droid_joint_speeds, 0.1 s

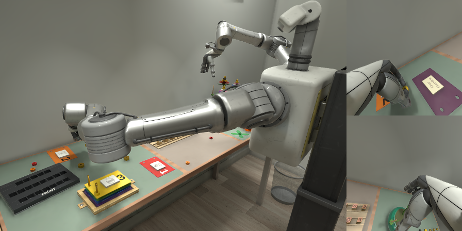R joints 86 77 -60 107 -109 95 -105, 602 -304 318, 0 0 -100, 87 -49 0, 104, tips 9 -10 133, 25 112 135, 7 113 135, -11 113 131. L joints 48 71 -55 92 79 -41 26, 715 404 65, -3 -23 -97, -99 17 -1, 2, tips 18 -38 122, 19 -64 123, 7 -48 74, -11 -44 65. Torso joints 676. Base. Camera -161 834 569, 62 -70 -36, -73 -68 5

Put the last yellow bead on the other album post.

[0.00, 0.00, 0.00, 0.00, 0.00, 0.00, 0.00, 0.00, 0.000, 0.000, 0.000, 0.000, 0.000, 0.000, 0.000, 0.000, 0.000, 0.000, 0.000, 0.000, -0.32, 0.54, 0.21, 0.42, 0.59, 0.07, -0.65, 1.00, 0.000, 0.000, 0.000, 0.000, 0.000, 0.000, 0.000, 0.000, 0.000, 0.000, 0.000, 0.000, 0.001, 0.000, 0.000, 0.00]
